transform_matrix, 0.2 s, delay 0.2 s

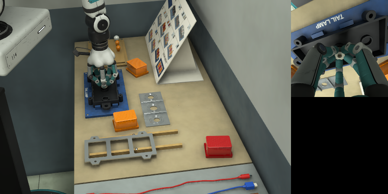R 307 282 52, 0 0 -100, 79 61 0, 18, tips 0 -16 146, 17 -5 146, 10 14 146, -10 14 146, -16 -5 146. Base. Camera 802 -985 901, -21 80 -57, 97 23 -3
matrix: -0.613 0.790 -0.001 0.307 0.790 0.613 0.004 0.282 0.004 0.002 -1.000 0.052; gripper: 0.018; thumb: 0.000 -0.016 0.146; index: 0.017 -0.005 0.146; middle: 0.010 0.014 0.146; ring: -0.010 0.014 0.146; little: -0.016 -0.005 0.146
base: 0.000 0.000 0.000

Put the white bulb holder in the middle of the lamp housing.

matrix: -0.613 0.790 0.001 0.306 0.790 0.613 -0.002 0.282 -0.002 0.000 -1.000 0.050; gripper: 0.003; thumb: 0.000 -0.008 0.142; index: 0.007 -0.002 0.141; middle: 0.004 0.006 0.141; ring: -0.004 0.005 0.141; little: -0.006 -0.003 0.141
